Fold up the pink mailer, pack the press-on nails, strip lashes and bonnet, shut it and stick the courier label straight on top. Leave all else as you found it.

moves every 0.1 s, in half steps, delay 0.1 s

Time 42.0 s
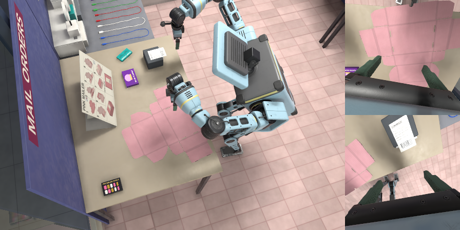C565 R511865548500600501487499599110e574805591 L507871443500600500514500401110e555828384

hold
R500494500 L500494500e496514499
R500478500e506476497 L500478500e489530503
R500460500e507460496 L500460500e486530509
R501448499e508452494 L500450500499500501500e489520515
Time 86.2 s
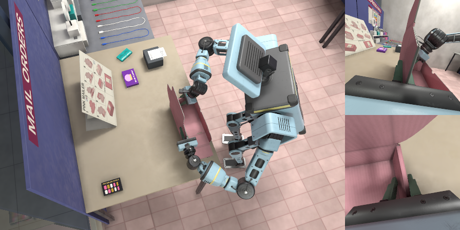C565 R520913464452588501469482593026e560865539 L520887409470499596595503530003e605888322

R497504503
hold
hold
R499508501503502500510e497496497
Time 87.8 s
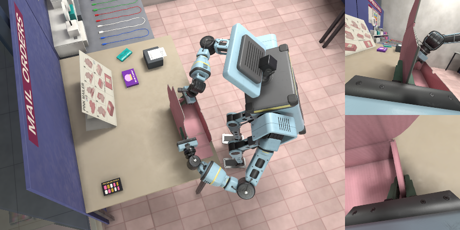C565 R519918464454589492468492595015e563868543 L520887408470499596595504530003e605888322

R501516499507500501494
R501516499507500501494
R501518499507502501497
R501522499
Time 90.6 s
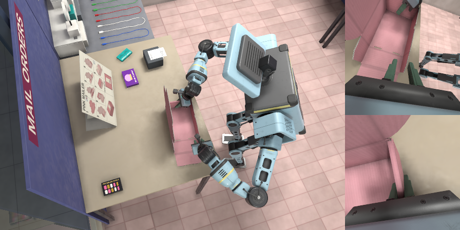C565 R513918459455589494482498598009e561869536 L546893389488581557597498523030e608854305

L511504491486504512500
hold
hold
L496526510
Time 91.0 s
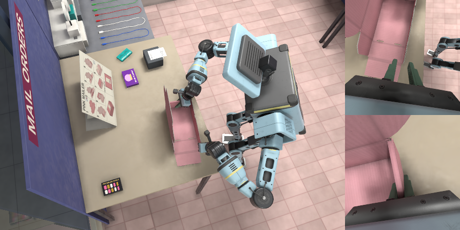C565 R513918459455589493482498598009e561869536 L550895385479588544597515518030e612851303

L492550520
L488558524
L484554523503502500500
L465538511514504505500
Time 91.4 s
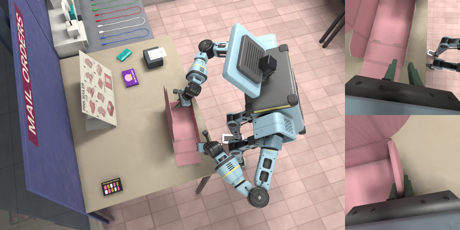C565 R513918459455589494482498598009e561869536 L548903389479588544597514517030e609857305

L443518496527504512500
L432508500532504513500
L433510516530504509500
L442510539523502505500
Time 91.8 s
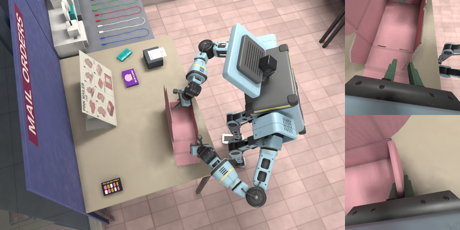C565 R513918459455589494483498599009e561869536 L538909390476578558597517517030e608861307

L452506551513502504500e457540531
L471502560
L488500563
L506500561
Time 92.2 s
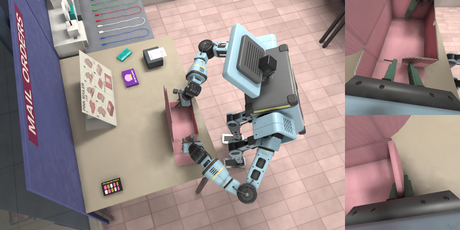C565 R513918459455589494483498598009e561869536 L528910400476570567597518517030e600870313

L513500545501498499500
L503498494
L491498439503500500526
L494496396511502494500
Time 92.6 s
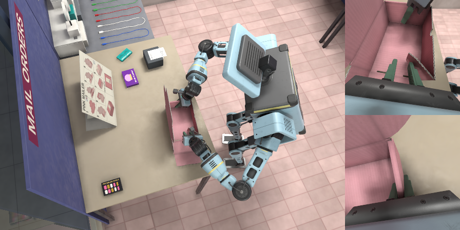C565 R513918459455589494482498598009e561869536 L529910408476570567597517517030e597873316

L503492374522502485540
L485496366526502481529
L460504375525502482538
L446508423518502489500
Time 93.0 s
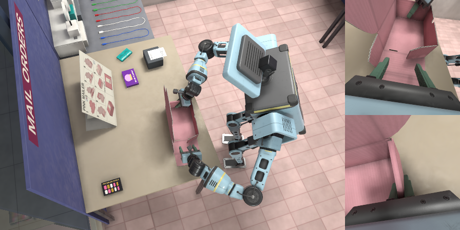C565 R513918459455589494482498598009e561869536 L527909382482563576598506518076e606866309

L444506475
L463506539
L487506578
L528504570
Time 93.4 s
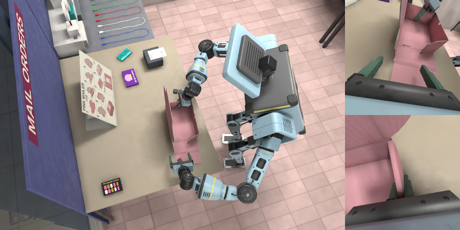C565 R513918459455589494482498598009e561869536 L517910375486557581599500517100e600871314

L558502540497500500488
L564502522484500496500
L549500524466500493472
L521502545459500492500
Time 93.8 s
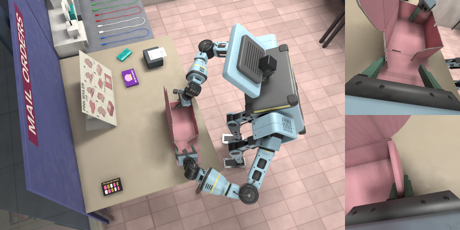C565 R513918459455589493481498598009e561869536 L526911386486561578598500517089e603870312

L497504568459500492507
L483506588460500493500
L476508598462500494539
L477508601472502495500
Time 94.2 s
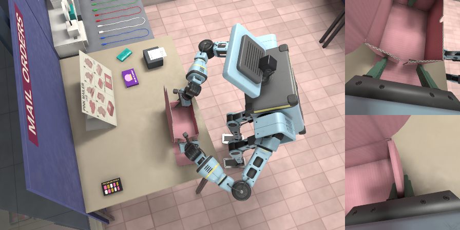C565 R513918459455589493482498598009e561869536 L527912399490583556598500518082e591870318

L479508596481502496500
L488506563490500499500
L496502521497500500486
L506496476500500500500e509488481
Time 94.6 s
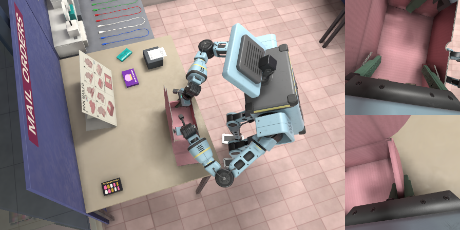C565 R513918459455589493482498598009e561869536 L523914417492591542599500517110e575874334

L514490444501500499490
L516484419506500500490
L518480402510500504477
L519472392509500517500
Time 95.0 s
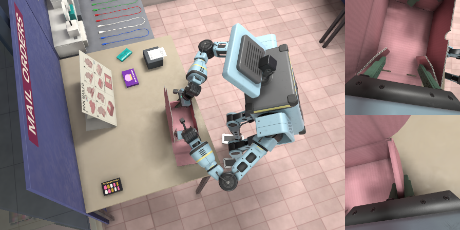C565 R513918459455589493482498598009e561869536 L525912407492590543598500517086e580871326

L519466392505500527500
L512476429501500523500
L505492474
L499500499
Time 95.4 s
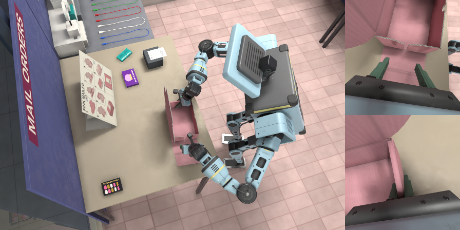C565 R513918459455589494482498598009e561869536 L529906386479586546597514518070e598862311

hold
hold
R499500501499500501500 L506490464491520516475
R499500501494500500500 L510478430480538533500
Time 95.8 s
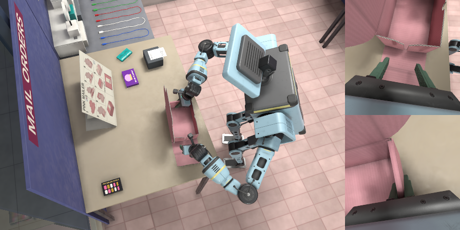C565 R513918459455589494482498598009e561869536 L529906386479586546597514517070e599862311

R501498499493500499500 L513472416476544540500
R501498499493500499500 L513476416473546541469
R500500500487500499500 L514496400466554545500
R500500500483500498500 L515518391459562552469
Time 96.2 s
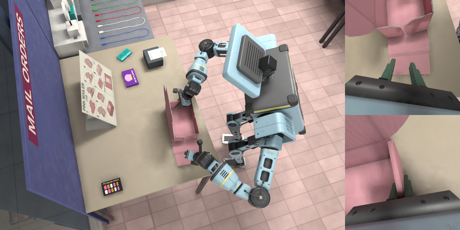C565 R513918459456589490482502598009e561869538 L531901370469587540590540484031e611851304

R499498501484500496500 L510542419458564551500
R500498500489500498500 L504558460459566547500
R499500501493500499500 L496548499472564539500
L492528520486562533500
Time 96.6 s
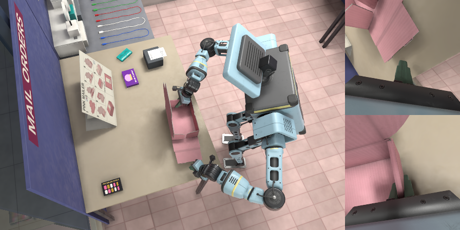C565 R513918459458589481482513598009e564871542 L534908353455583532552554434000e623840301

L493512534499554524500
L493496546519534515500
R501500499501500501500 L493476551530512506500
R501500499504500501500 L498456552519500504500
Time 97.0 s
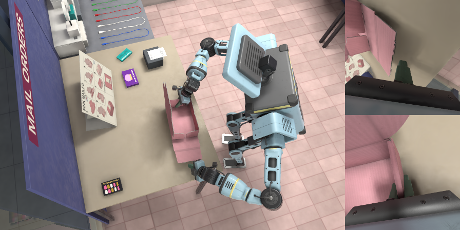C565 R513918459458588480482514597009e564871542 L532912360455574549514560421000e621844301

R500498497507500501500 L499442557506498503520
R500500497513500504500 L495440569
R501500496517500502500 L490448578499500501537
R501500493517500502500 L489460580494500500500e448536515
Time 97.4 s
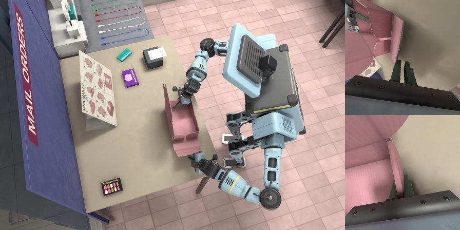C565 R513918460456589486482506598009e563870540 L531901372453569555513567427017e620845301

R501498496513500504500 L486474574492498500523
R500498500509502503500 L488484568490498502500
L491496563490498502506
L489504558489498500500
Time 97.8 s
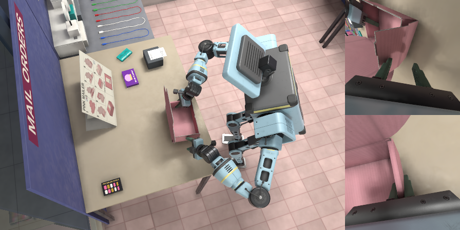C565 R513918458455589493481498598009e561869536 L528894388452572551513563423055e608854305

L489510556486498500500
L486520550483498501500
L482528540480498501500
L481536529475498501500
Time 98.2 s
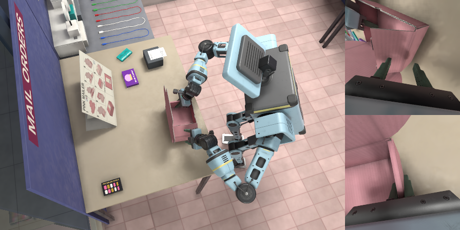C565 R513918459455589494482498598009e561869536 L526896400451577542514554417059e595863313

L482542516467498500495
L487546505463498498500
L491538497469498498500
L496520496483498501500
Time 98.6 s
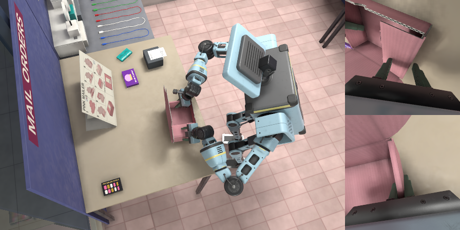C565 R513918459456590494482497598009e560869535 L522904404451584523516535408055e583869323

hold
L501504499499500499500
hold
R500502500
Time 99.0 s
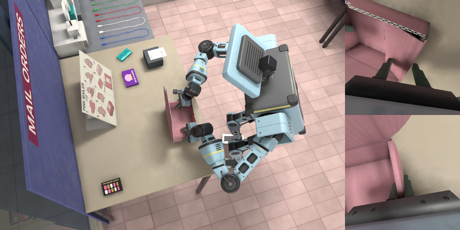C565 R513918459456590494482497598009e560869535 L522907403450585517516528405055e581870325

hold
hold
L501516496484500496500
L503528491469500493492
L504530493459500492500
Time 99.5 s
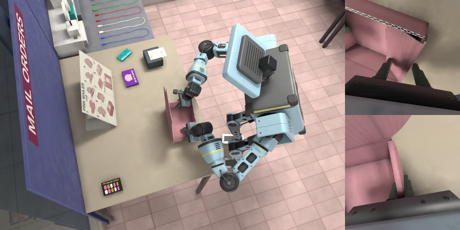C565 R513918459456590494483498598009e560869535 L522908403452587510517521404055e580871326

L503526494453500492500
L503522494452500490500e448492558
L503520491457500490493e451476550
L504514484473500494500e471472522
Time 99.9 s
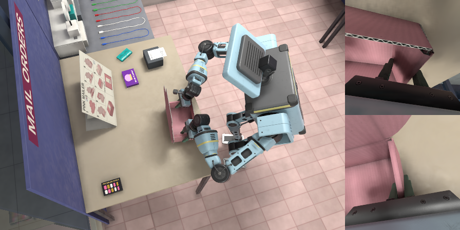C565 R513918458456589494482498598009e560869535 L523913402457588481517488402041e570871337

L506508479e494478495
L505502480e502482486
L504502484499500499479e501486490
Le500490494
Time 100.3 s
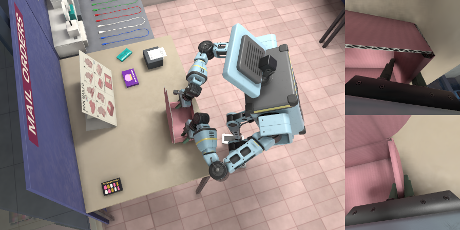C565 R514918457456589494482498598009e560869535 L523914400458588476516481403037e566866339

hold
R497498506506500503500
hold
L501504496496498499495
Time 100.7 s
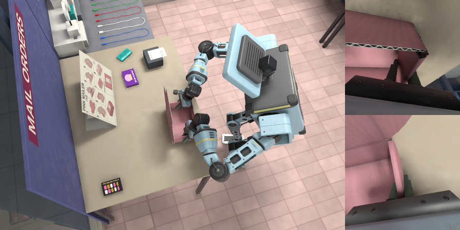C565 R514918458456590494482498598009e560870535 L523914399458588476516481403023e567864338

L501506496496498499510
L501510499500500500503
L499512501506500503500
L499514504510500504500
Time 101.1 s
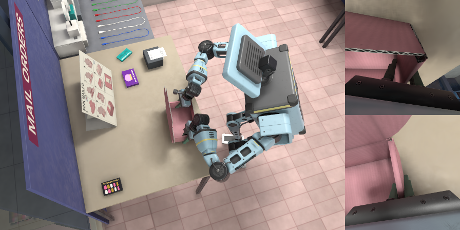C565 R514918458456590494482497598009e561869535 L524915399458588476516482403026e567865338

R497500503 L500520500511500502496
L500522500510500501500
L500522497506500500497
L500522497
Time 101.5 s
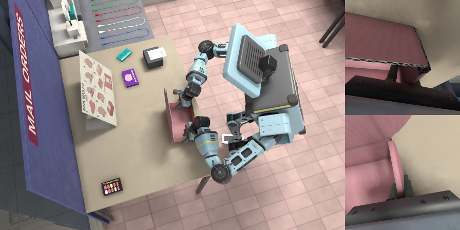C565 R514918458456590495482497598009e560869535 L523917399457588483517489402021e569866335

L500524497499500499490
L500522497499500499490
L498522496497500500491
L498522496497500500491
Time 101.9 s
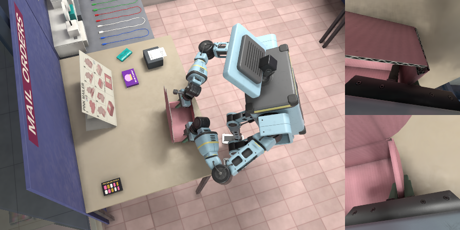C565 R514918459456590494482498598009e560869535 L523918399457589485517491402016e570866335

L500522497494500500493
L499522499494500500493
L500520497494500500494
L500520497492500500494
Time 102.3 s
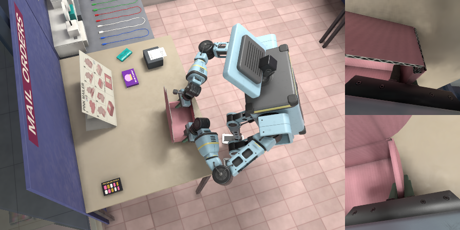C565 R514918459456590494482498598009e561869535 L523918399457589487517494402012e571866334

L500520497490498499508
L500524497
L500524497492498500508
L499524499493500502508
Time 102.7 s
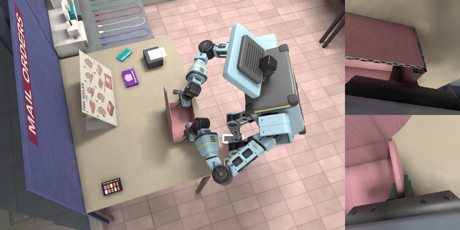C565 R514918459456590495482497598009e560869535 L523918399457589486516492402014e571866334

hold
L499522499494498500508
hold
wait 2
R499488499504502504511e493488496 L499500499497498503510
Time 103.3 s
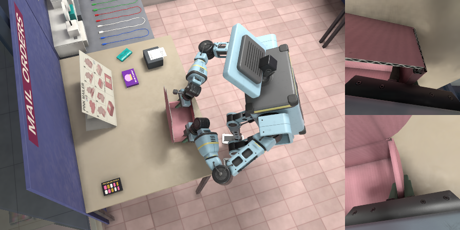C565 R514918459456590495482497598009e560869535 L524918399458589486516492402014e570866334

R500476494504502504527e490482493 L499480499497498503522
R500480494 L497478500499498504500
L499486501
hold
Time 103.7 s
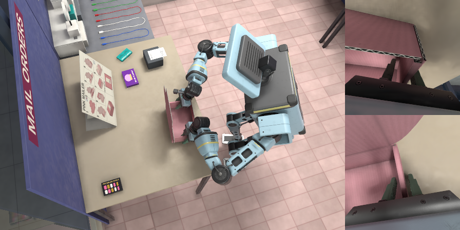C565 R513915458455589496483495598036e559867534 L523915399457589485517492402036e570865334

R503496500 L501492501
R520464502 L519464506
R537430504 L536430512
R545412504 L542412514
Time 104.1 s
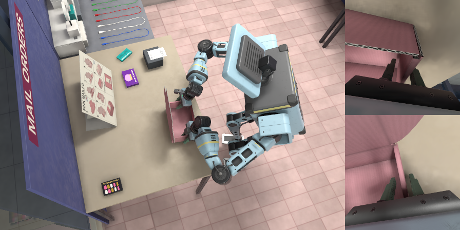C565 R515912458455589497483495598036e559866535 L525912400457589485517491402036e569864334

R544418503e490462505 L540420513e478448506
R526450502 L526452508e485456502
hold
hold
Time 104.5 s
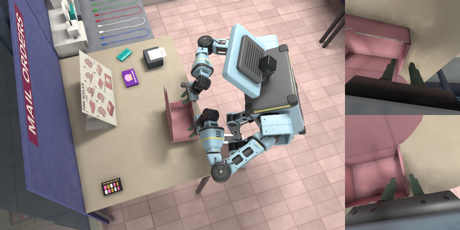C565 R523896459454589496483495598036e557859536 L533896402456589485517492402036e566855335

L499500501
R506496500 L498496493500500500509
R534476499 L487486452501494499500
R565454498e493470502 L473476409504490498516
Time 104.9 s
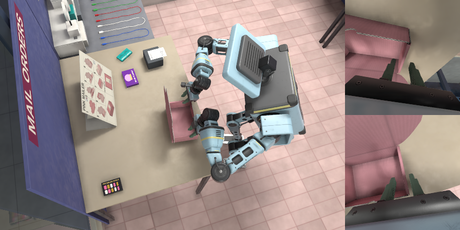C565 R524896459455589497483495598036e557859536 L532896402457589485517491402038e566855334

R582442497e487434499 L464478387504488498500
R578446499e486414500 L461488384504488498509
R548468501e491438497 L455498384504488498500
R517490502 L454506386504488498508
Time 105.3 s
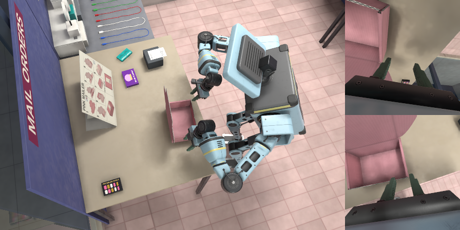C565 R539885458454589496483495598036e555847536 L526892380459590484525494403063e580850319

L451514388501488499500
R500500500500500500500 L450518390501488499508
L447520390503488500500
L445520392503488500509
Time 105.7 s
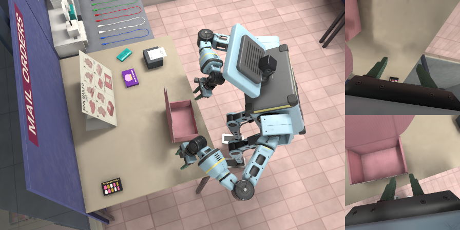C565 R541883459454589496483495598036e555844536 L515895356462591482533496406079e591848311

L444522393504488498500
L443522394504488498508
L441520393503488500500
L441516396503488500509
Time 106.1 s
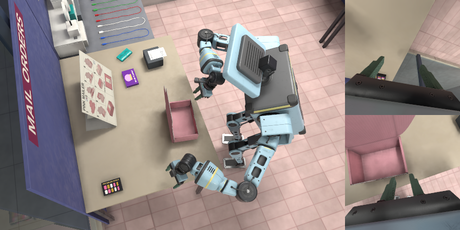C565 R541883458454589496483495598036e555844536 L503899332465592482542498409096e593849310

L440512395503488500500e465498520
L443506403503488500500
L464502439
L487500479
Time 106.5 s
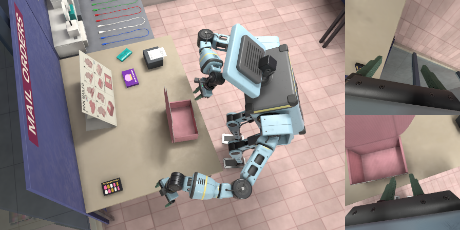C565 R541883458454589497483495598036e555845536 L491902309467593482550500413105e586849314

hold
hold
hold
hold
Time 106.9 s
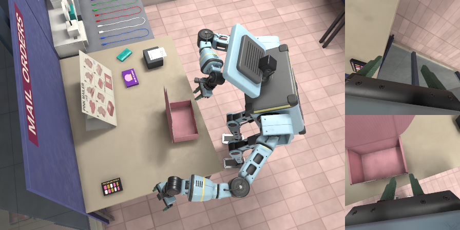C565 R541883458454589496483495598036e555844536 L490901307467593481550500414105e585849315

L499502501
hold
hold
L499500501
hold
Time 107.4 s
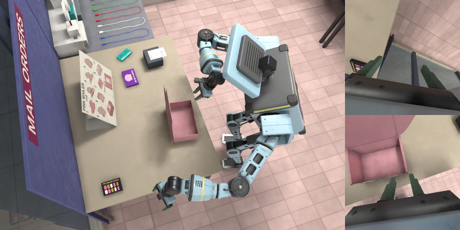C565 R541883458454589497483495598036e555845536 L490902307467593481550500414105e584849315

hold
B503502497
B513506489
B527513479
